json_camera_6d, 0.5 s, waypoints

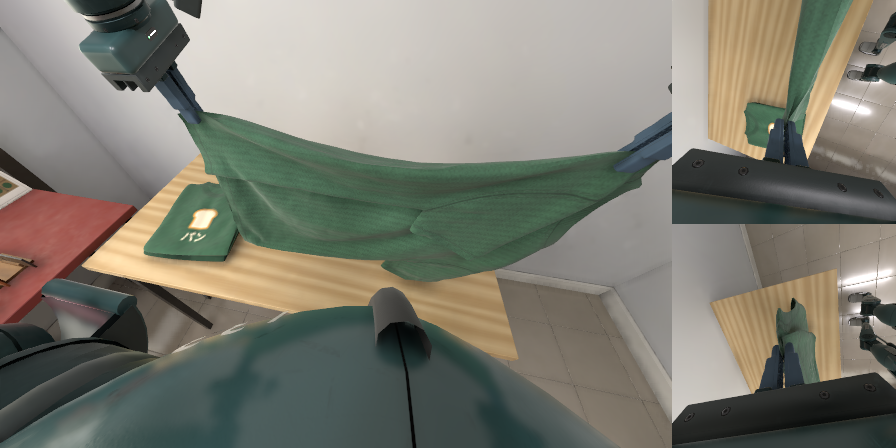R 364 -81 276, 5 41 91, -19 90 -39, 5. L -230 -179 359, 7 42 90, -18 90 -40, 4. Base. Head 12 50. Camera 623, 0 -64 -77
{"right": {"position": [0.364, -0.081, 0.276], "rotation": [0.981, 0.152, -0.121, -0.188, 0.901, -0.392], "gripper": 0.005}, "left": {"position": [-0.230, -0.179, 0.359], "rotation": [0.981, 0.136, -0.138, -0.181, 0.897, -0.404], "gripper": 0.004}, "base": [0.000, 0.000, 0.000], "head": [0.210, 0.872]}

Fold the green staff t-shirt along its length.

{"right": {"position": [0.360, -0.082, 0.225], "rotation": [0.981, 0.147, -0.127, -0.176, 0.950, -0.257], "gripper": 0.006}, "left": {"position": [-0.237, -0.181, 0.308], "rotation": [0.980, 0.138, -0.141, -0.172, 0.948, -0.269], "gripper": 0.000}, "base": [0.000, 0.000, 0.000], "head": [0.208, 0.869]}
